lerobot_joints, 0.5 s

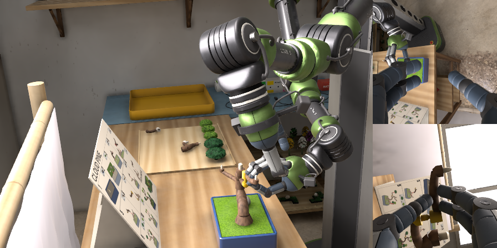R joints -68 32 48 -57 -71 93, 521 269 215, 99 -15 9, -10 -4 99, 5, tips 0 -11 145, 12 11 146, -12 11 146. L joints 24 64 43 -22 -109 -160, 618 507 387, -55 -25 -80, 37 78 -50, 35, tips 0 27 145, 12 -26 147, -12 -26 146. Torso joints 663. Base. Camera 1070 1118 734, -38 -86 -34, -90 43 -6
{"right_j1.pos": -67.8, "right_j2.pos": 31.6, "right_j3.pos": 48.1, "right_j4.pos": -56.7, "right_j5.pos": -70.8, "right_j6.pos": 93.4, "right_grip.pos": 4, "right_thumb_x.pos": 0.0, "right_thumb_y.pos": -11.2, "right_thumb_z.pos": 144.7, "right_index_x.pos": 11.5, "right_index_y.pos": 10.9, "right_index_z.pos": 146.4, "right_middle_x.pos": -11.5, "right_middle_y.pos": 11.5, "right_middle_z.pos": 146.0, "left_j1.pos": 24.3, "left_j2.pos": 64.2, "left_j3.pos": 43.4, "left_j4.pos": -22.2, "left_j5.pos": -108.5, "left_j6.pos": -159.6, "left_grip.pos": 28, "left_thumb_x.pos": 0.0, "left_thumb_y.pos": 26.6, "left_thumb_z.pos": 145.5, "left_index_x.pos": 11.5, "left_index_y.pos": -25.9, "left_index_z.pos": 147.0, "left_middle_x.pos": -11.5, "left_middle_y.pos": -25.8, "left_middle_z.pos": 146.3, "t1.pos": 662.8, "forward.pos": 0.0, "left.pos": 0.0, "turn_left.pos": 0.0}

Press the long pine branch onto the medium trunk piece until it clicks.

{"right_j1.pos": -67.8, "right_j2.pos": 32.8, "right_j3.pos": 43.9, "right_j4.pos": -57.5, "right_j5.pos": -69.1, "right_j6.pos": 96.1, "right_grip.pos": 0, "right_thumb_x.pos": 0.0, "right_thumb_y.pos": 0.8, "right_thumb_z.pos": 139.7, "right_index_x.pos": 11.5, "right_index_y.pos": -0.3, "right_index_z.pos": 141.9, "right_middle_x.pos": -11.5, "right_middle_y.pos": -0.5, "right_middle_z.pos": 141.0, "left_j1.pos": 24.3, "left_j2.pos": 64.2, "left_j3.pos": 43.4, "left_j4.pos": -22.2, "left_j5.pos": -108.5, "left_j6.pos": -159.6, "left_grip.pos": 28, "left_thumb_x.pos": 0.0, "left_thumb_y.pos": 26.2, "left_thumb_z.pos": 144.8, "left_index_x.pos": 11.5, "left_index_y.pos": -25.8, "left_index_z.pos": 147.0, "left_middle_x.pos": -11.5, "left_middle_y.pos": -25.3, "left_middle_z.pos": 145.9, "t1.pos": 662.8, "forward.pos": 0.0, "left.pos": 0.0, "turn_left.pos": 0.0}
